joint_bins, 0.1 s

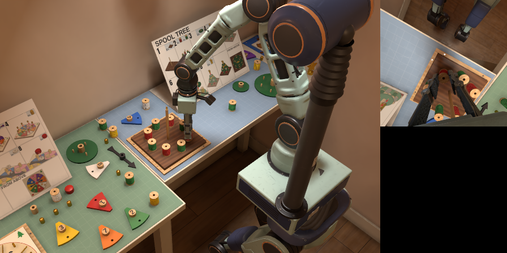R joints 0 24 17 124 -12 34 -19, 404 99 68, -1 0 -100, -71 70 0, 29. Torso joints 333. Base. Camera -401 780 1125, 54 -46 -70, -65 -76 0

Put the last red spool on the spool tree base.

127 130 127 128 127 127 129 43 128 128 128 128
